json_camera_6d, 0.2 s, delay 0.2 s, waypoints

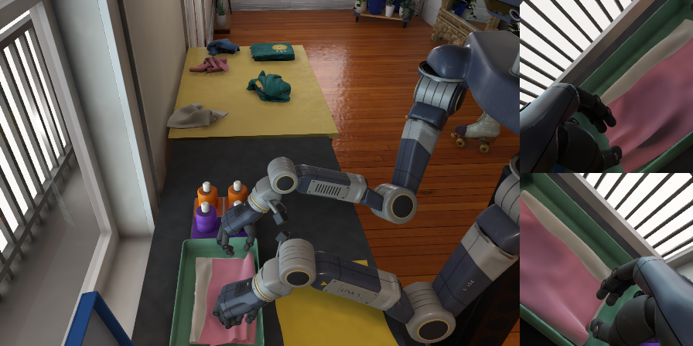R -55 193 1051, 0 80 60, -98 12 -16, 24, tips 15 27 124, 24 67 125, 6 66 125, -10 40 66, -21 39 60. L -44 314 888, 0 80 60, 100 6 -8, 24, tips 15 -27 124, 23 -66 125, 6 -66 125, -10 -40 66, -21 -39 60. Base. Camera 848, 0 -80 -60
{"right": {"position": [-0.055, 0.193, 1.051], "rotation": [0.201, 0.588, -0.783, -0.980, 0.120, -0.162], "gripper": 0.024, "thumb": [0.015, 0.027, 0.124], "index": [0.024, 0.067, 0.125], "middle": [0.006, 0.066, 0.125], "ring": [-0.010, 0.040, 0.066], "little": [-0.021, 0.039, 0.060]}, "left": {"position": [-0.044, 0.314, 0.888], "rotation": [0.096, -0.593, 0.800, 0.995, 0.061, -0.075], "gripper": 0.024, "thumb": [0.015, -0.027, 0.124], "index": [0.023, -0.066, 0.125], "middle": [0.006, -0.066, 0.125], "ring": [-0.010, -0.040, 0.066], "little": [-0.021, -0.039, 0.060]}, "base": [0.000, 0.000, 0.000]}

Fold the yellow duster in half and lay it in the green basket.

{"right": {"position": [-0.046, 0.177, 1.039], "rotation": [0.202, 0.586, -0.785, -0.979, 0.118, -0.164], "gripper": 0.025, "thumb": [0.015, 0.027, 0.124], "index": [0.024, 0.066, 0.125], "middle": [0.006, 0.067, 0.125], "ring": [-0.010, 0.040, 0.066], "little": [-0.021, 0.039, 0.060]}, "left": {"position": [-0.036, 0.297, 0.877], "rotation": [0.095, -0.597, 0.797, 0.995, 0.061, -0.074], "gripper": 0.024, "thumb": [0.015, -0.027, 0.124], "index": [0.023, -0.066, 0.125], "middle": [0.006, -0.067, 0.125], "ring": [-0.010, -0.040, 0.065], "little": [-0.021, -0.039, 0.060]}, "base": [0.000, 0.000, 0.000]}
